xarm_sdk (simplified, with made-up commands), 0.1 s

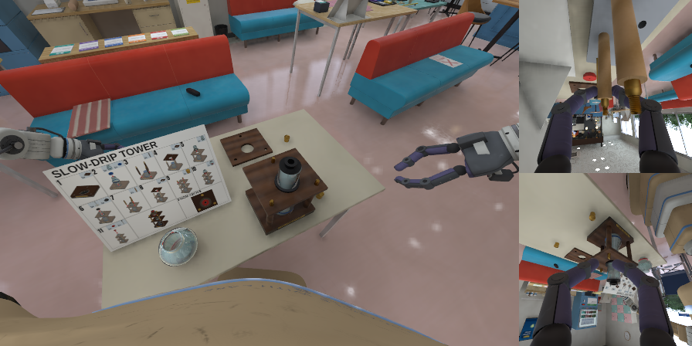R 358 -303 301, 18 55 -82, -95 32 0, 19, tips 0 -18 146, 0 18 147. L 497 489 142, 52 -48 -71, 68 73 0, 18, tips 0 16 146, 0 -18 147. Base. Head 4 54. Camera 94 6 635, 58 4 -81, 7 -100 0
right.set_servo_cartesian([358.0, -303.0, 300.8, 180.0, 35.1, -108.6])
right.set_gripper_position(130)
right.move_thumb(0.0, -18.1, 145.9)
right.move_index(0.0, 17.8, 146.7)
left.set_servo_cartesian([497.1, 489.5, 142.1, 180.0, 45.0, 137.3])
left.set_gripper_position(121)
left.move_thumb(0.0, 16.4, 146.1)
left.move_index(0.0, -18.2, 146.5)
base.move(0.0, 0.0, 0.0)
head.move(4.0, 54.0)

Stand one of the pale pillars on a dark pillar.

right.set_servo_cartesian([358.2, -302.9, 300.8, 179.9, 35.2, -108.6])
right.set_gripper_position(129)
right.move_index(0.0, 17.3, 146.7)
left.set_servo_cartesian([497.2, 489.5, 141.9, 180.0, 45.1, 137.3])
left.set_gripper_position(4)
left.move_thumb(0.0, -4.2, 135.6)
left.move_index(0.0, 12.4, 131.0)
base.move(-0.1, 0.2, 0.0)
